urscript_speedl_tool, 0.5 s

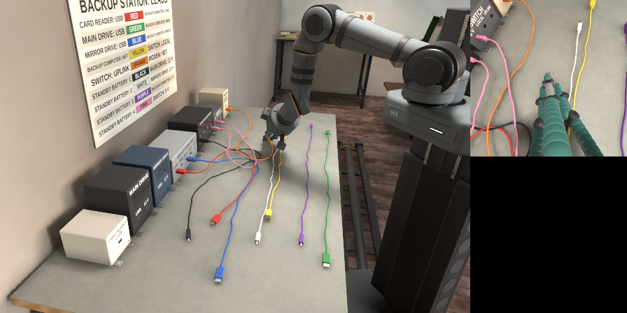R 131 520 1203, -19 67 72, 76 -37 54, 18. Base. Camera 552, 1 45 89, 100 -1 0

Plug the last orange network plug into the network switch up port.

speedl(in_tool([0.137, 0.059, 0.006, 0.31, 0.18, -0.33]), a=5)
rq_move(255)
set_base([0.000, 0.000, 0.000])
